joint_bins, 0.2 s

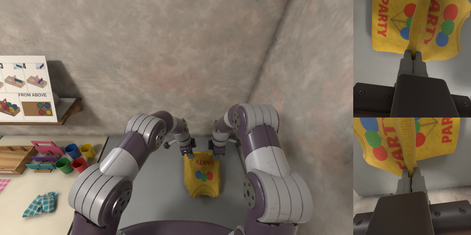R joints 1 30 33 83 -2 37 -89, 464 -199 959, -6 -2 -100, 100 0 -6, 7. L joints -25 36 36 66 26 39 -86, 471 -72 961, -4 -29 -96, -100 2 3, 6. Torso joints 787. Base. Camera 25 -1 1667, 72 0 -70, 0 -100 0

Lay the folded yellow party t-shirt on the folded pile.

129 142 124 115 133 133 123 12 129 145 120 115 121 135 134 12 128 128 128 128
